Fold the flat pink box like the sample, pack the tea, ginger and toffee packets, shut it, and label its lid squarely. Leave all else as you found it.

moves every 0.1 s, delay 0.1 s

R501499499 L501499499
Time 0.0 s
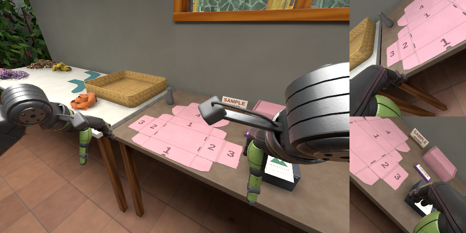C531 R541564301500600501535499594096t515488623i521606624m504606625r487607622l472604602e607525261 L443583339500600500466500406096t515512623i521394624m504394625r487393622l472396602e381575280 E520531

R501498499 L501497499
R501493499e500493500 L501492499e500494500
R501486499e500486501 L501485500e500487500
R501480500e500480501 L500479500e500481500
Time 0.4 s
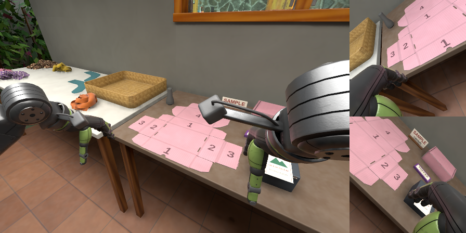C531 R541563301500600501535499594096t515488623i521606624m504606625r487607622l472604602e607525261 L443583339500600500466500406096t515512623i521394624m504394625r487393622l472396602e381575280 E520531

R501476499e499477500 L501476499e500477500
R501472499e499476499 L501473499e499474501
R500475499e499478500 L501475499e500477501
R500479499e499480501 L501478499e500480500
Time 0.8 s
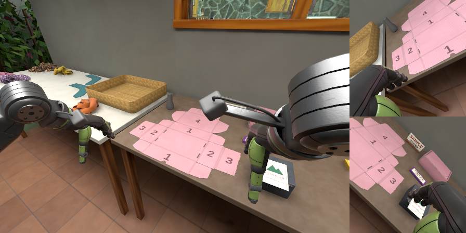C531 R540562301500600501535499594096t515488623i521606624m504606625r487607622l472604602e607524260 L443581339500600500466500406096t515512623i521394624m504394625r487393622l472396602e381573280 E520531

R501480499e500480501 L501479499e500481500
R501479499e500479500 L500479499e500481500
R501479499e500479500 L501479499e500481500
R501479499e500480501 L501479499e500481500
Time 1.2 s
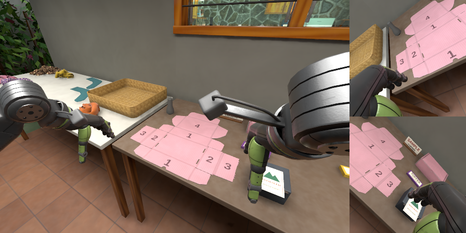C531 R540562301500600501535499594096t515488623i521606624m504606625r487607622l472604602e607524260 L443581339500600499466499406096t515512623i521394624m504394625r487393622l472396602e381574280 E520531

R501479499e500480501 L501478499e500480500
R501479499e500479500 L501479499e500481500
R501480499e500479500 L501479499e500481500
R501480499e500480501 L500479499e500481500
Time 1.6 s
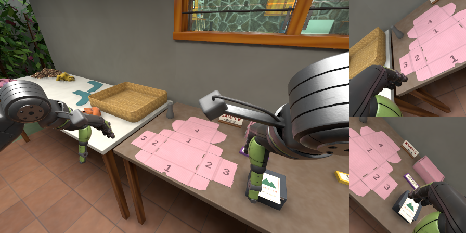C531 R541562301500600501535499594096t515488623i521606624m504606625r487607622l472604602e607524260 L443581339500600500466500406096t515512623i521394624m504394625r487393622l472396602e381574280 E520531

R500482498e500481501 L500481499e501484499
R500488498e500485502 L501487499e501490499
Le501496500
R501498499
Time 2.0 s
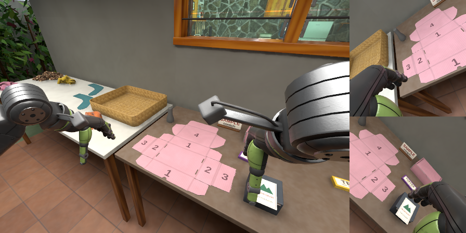C531 R540564301500600501535499594096t515488623i521606624m504606625r487607622l472604602e607525260 L443583339500600500466500406096t515512623i521394624m504394625r487393622l472396602e381576280 E520531

hold
L500497498
hold
R501499498
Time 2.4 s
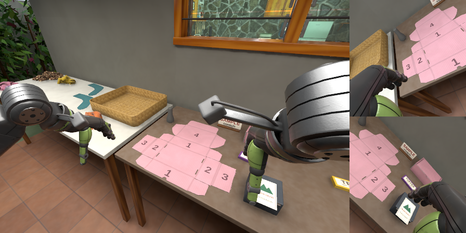C531 R541564301500600501535499594096t515488623i521606624m504606625r487607622l472604602e607525260 L442583339500600500466500406096t515512623i521394624m504394625r487393622l472396602e382576280 E520531

B503504499
B508512496
B515521493
B521529491
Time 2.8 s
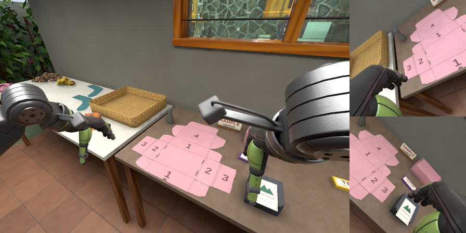C531 R540563301500600501535499594096t515488623i521606624m504606625r487607622l472604602e605525262 L442582340500600500466500406096t515512623i521394624m504394625r487393622l472396602e380576282 E520531

B526535490
B530541488
B533547485
B536551484
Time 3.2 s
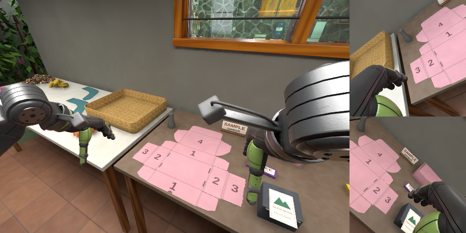C531 R540564301500600501535499594096t515488623i521606624m504606625r487607622l472604602e606525261 L442583339500600500466500406096t515512623i521394624m504394625r487393622l472396602e381576280 E520531

B538553483
B540554483
B540554483
B538552484
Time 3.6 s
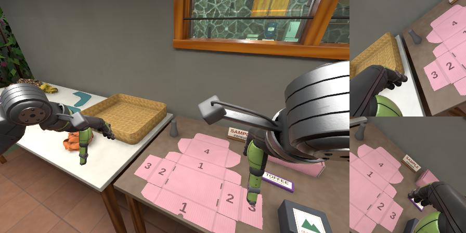C531 R540564301500600501535499594096t515488623i521606624m504606625r487607622l472604602e607525260 L442583339500600499466500406096t515512623i521394624m504394625r487393622l472396602e382576280 E520531

B536550485
B534546486
B530542487
B525536489
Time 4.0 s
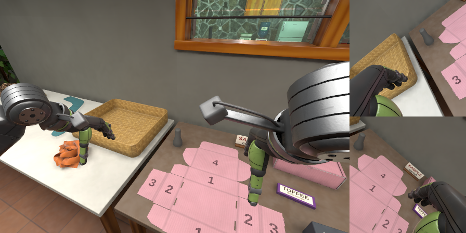C531 R541564301500600501535499594096t515488623i521606624m504606625r487607622l472604602e608525259 L443583339500600499466499406096t515512623i521394624m504394625r487393622l472396602e382575279 E520531

B520528491
B515520493
B509513496
hold
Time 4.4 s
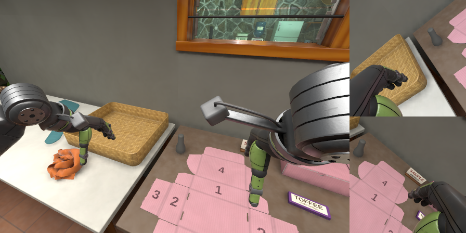C531 R541564300500600501535499594096t515488623i521606624m504606625r487607622l472604602e608525258 L443583338500600499466499406096t515512623i521394624m504394625r487393622l472396602e382575279 E520531

hold
hold
hold
hold
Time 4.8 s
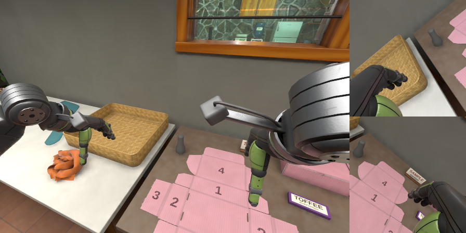C531 R541563301500600501535499594096t515488623i521606624m504606625r487607622l472604602e607525261 L443582339500600500466500406096t515512623i521394624m504394625r487393622l472396602e381575281 E520531

hold
hold
hold
hold
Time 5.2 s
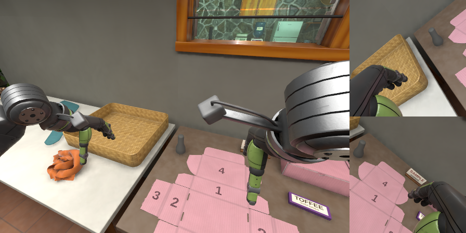C531 R541564301500600501535499594096t515488623i521606624m504606625r487607622l472604602e607525260 L443583339500600499466499406096t515512623i521394624m504394625r487393622l472396602e382575280 E520531

hold
E497503
E480518
E453541
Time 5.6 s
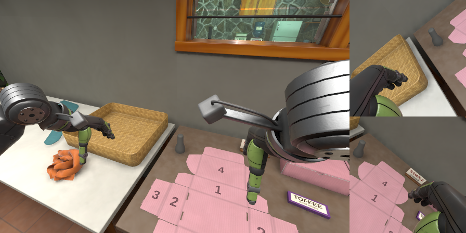C532 R539563302500600501533499594096t515488623i521606624m504606625r487607622l472604602e606525263 L440582338500600500468500405096t515512623i521394624m504394625r487393622l472396602e380575277 E519532

E430561
E425565
E444549
hold
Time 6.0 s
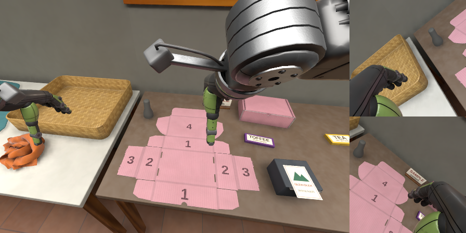C547 R516557312500600501505499600096t515488623i521606624m504606625r487607622l472604602e591519293 L411576318500600500496500400096t515512623i521394624m504394625r487393622l472396602e371569243 E503546

hold
hold
L501499499
hold
hold
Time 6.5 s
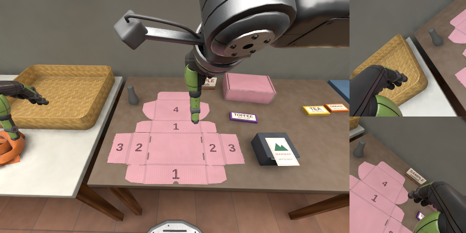C549 R512556313500600501501499600096t515488623i521606624m504606625r487607622l472604602e588518297 L407576315500600500500500400096t515512623i521394624m504394625r487393622l472396602e370568238 E500549

R508509504500492500500
R514519509501484501500
R518523511501481501500
R518522511500481501500
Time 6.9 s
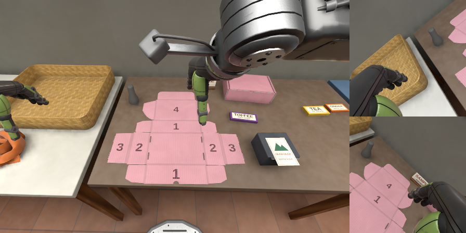C549 R517563316499600502482498598096t515488623i521606624m504606625r487607622l472604602e598527296 L407576315500600500500500400096t515512623i521394624m504394625r487393622l472396602e370568238 E500549

R516522511500482501500
R515522510501482501500
R515522510501481501500
R516522511501481501500
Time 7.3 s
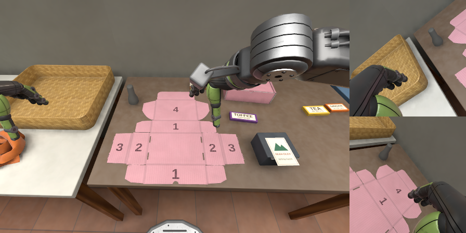C549 R523573322498600501455498589096t515488623i521606624m504606625r487607622l472604602e611540290 L407576315500600500500500400096t515512623i521394624m504394625r487393622l472396602e370569238 E500549

R517522511501481501500
R517522511501481501500
R517522511501482502500
R516522511501482501500
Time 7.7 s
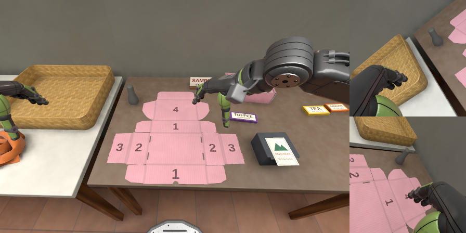C549 R530583327496600502432496573096t515488623i521606624m504606625r487607622l472604602e619549282 L407576315500600500500500400096t515512623i521394624m504394625r487393622l472396602e370568238 E500549

R516521511501481501500e510510488
R516521511501481501500
R517522511501481501500
R516522511501481501500
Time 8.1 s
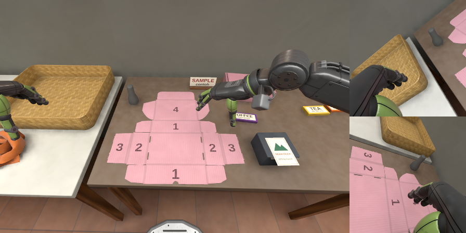C549 R537593333495600501414495551096t515488623i521606624m504606625r487607622l472604602e622554278 L407576315500600500500500400096t515512623i521394624m504394625r487393622l472396602e370568238 E500549

R516522512501481501500
R516522512501481500500
R516522511501481500500
R516522511501481501500
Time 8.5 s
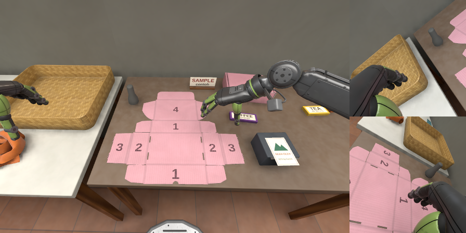C549 R543603338494600500403494525096t515488623i521606624m504606625r487607622l472604602e621560279 L407576315500600500500500400096t515512623i521394624m504394625r487393622l472396602e370568238 E500549

R516522511502481501500
R515520511502482501500
R509512506501489500500
hold
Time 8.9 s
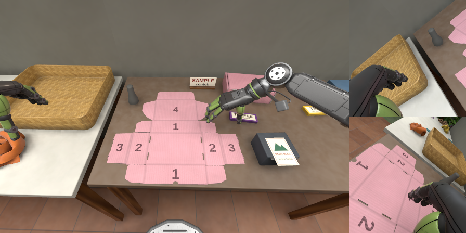C549 R549612342492600500400492501096t515488623i521606624m504606625r487607622l472604602e617565282 L407575315500600500500500400096t515512623i521394624m504394625r487393622l472396602e370568238 E500549

R501499499
hold
hold
hold
hold
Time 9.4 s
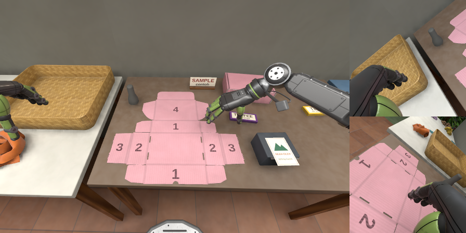C549 R549612343493600500400493501096t515488623i521606624m504606625r487607622l472604602e617565283 L407576315500600500500500400096t515512623i521394624m504394625r487393622l472396602e370569238 E500549

R501498499
hold
hold
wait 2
L501501500500501500500
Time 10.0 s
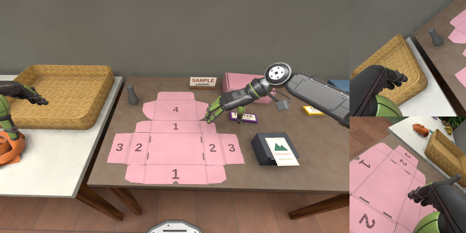C549 R549612342493600500400493501096t515488623i521606624m504606625r487607622l472604602e617565282 L407575315500600500500500400096t515512623i521394624m504394625r487393622l472396602e370568238 E500549

L502503501499503499500
L504506502498506498500e502505505
L506509503497508498500e502508506
L508512505497510498500e503509508
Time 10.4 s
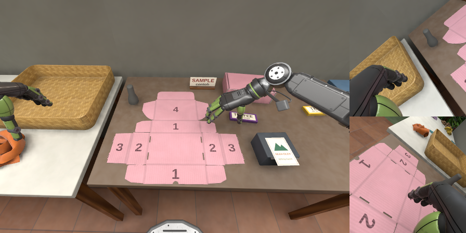C549 R549612342493600500400493501096t515488623i521606624m504606625r487607622l472604602e617565283 L408578316502600496492497400096t515512623i521394624m504394625r487393622l472396602e370570239 E500549

L510514506497513497500e504510509
L512516507497515496500e505512511
L515517509497517495500e505512513
L519518511498519495500e506512516
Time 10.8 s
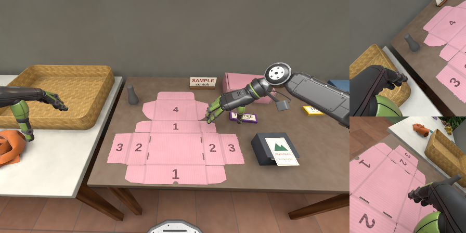C549 R549612342493600500400493501096t515488623i521606624m504606625r487607622l472604602e617565282 L413586319507599490470493405096t515512623i521394624m504394625r487393622l472396602e372575244 E500549

L522518512499521495500
L525519513500522495500e509512521
L528519514501523495500e509509522
L530518514502524495500e510507524
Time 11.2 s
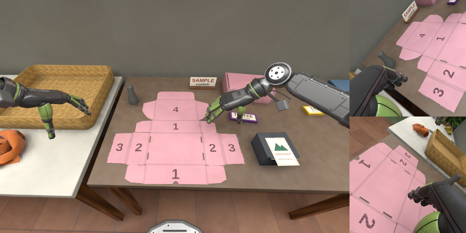C549 R549612342493600500400493501096t515488623i521606624m504606625r487607622l472604602e617565282 L424595325510599486440495420096t515512623i521394624m504394625r487393622l472396602e376580253 E500549

L532517514503524496500e511506526
L533515514504523496500e512504527
L533514513504523496500e512501527
L532513512505522497500e512498527
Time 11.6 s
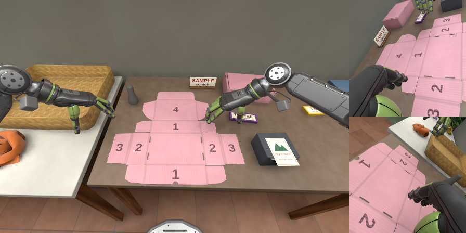C549 R549612342493600500400493501096t515488623i521606624m504606625r487607622l472604602e617565282 L438602332511598487415503447096t515512623i521394624m504394625r487393622l472396602e381582265 E500549

L530512512506521498500e512496526
L528511511506520499500e512494525
L525510510506518499500e512492524
L522509509506516500500e511492521
